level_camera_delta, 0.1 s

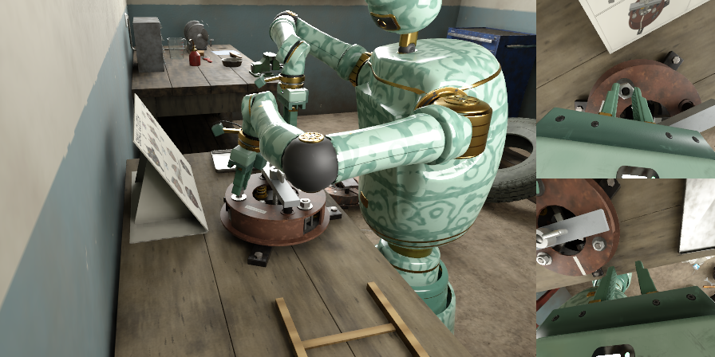R 66 374 1075, -1 100 0, -26 0 97, 34. L -62 460 885, -24 97 9, 40 1 92, 23. Base. Camera 582, 1 44 90, 100 -2 0

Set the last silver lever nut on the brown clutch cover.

R500500500500500500500 L500506500500500500477 B500500500
